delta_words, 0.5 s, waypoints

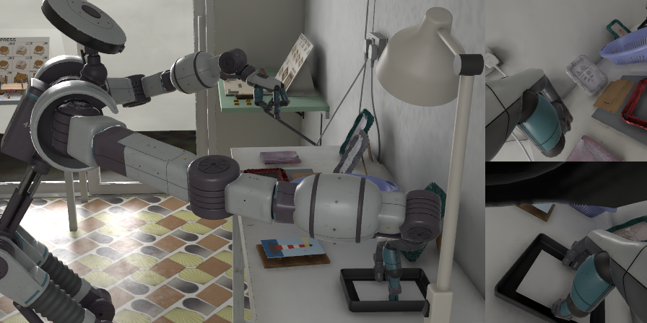R 337 795 1374, -1 100 -1, -2 1 100, 73, tips 21 11 154, 34 103 155, 9 107 155. L 121 652 2292, 30 94 -14, -85 33 42, 0, tips 30 -54 100, 26 -60 154, 8 -55 93. Base. Camera 827, 0 34 94, 100 0 0

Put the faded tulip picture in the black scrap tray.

R down 13 tipaway 0 close 15t500505500i500497500m500497500 L left 1 up 1 ccw 1 tipright 1t501500500i499499500m500500500 B500500500
